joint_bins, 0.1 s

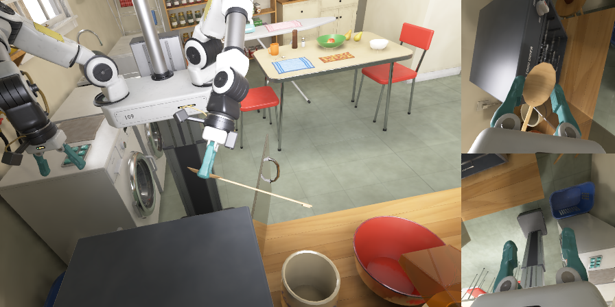R joints 62 42 74 107 135 -67 -152, 454 -210 371, 0 0 -100, 0 -100 0, 72. L joints 48 36 50 110 31 15 36, 563 136 367, 57 -45 -69, -75 5 -65, 40. Torso joints 922. Camera 1008 181 743, -79 2 -61, 13 98 -13

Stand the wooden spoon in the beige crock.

128 128 128 128 128 128 128 255 139 138 136 124 132 133 124 110 128
